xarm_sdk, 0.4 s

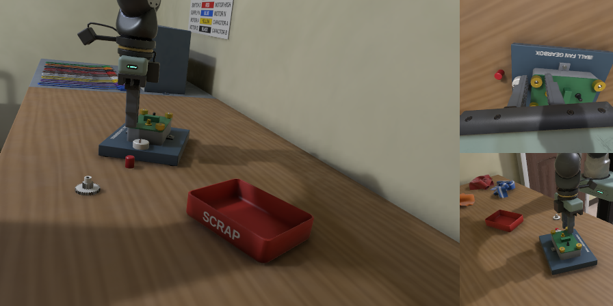R 569 308 69, 0 0 -100, 24 97 0, 27. Camera 449 -385 256, 42 85 -32, 91 -40 14
arm.set_servo_cartesian([569.2, 307.8, 69.5, 180.0, 0.1, 165.9])
arm.set_gripper_position(207)

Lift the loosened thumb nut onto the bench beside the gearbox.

arm.set_servo_cartesian([569.5, 308.2, 69.5, 180.0, 0.1, 111.8])
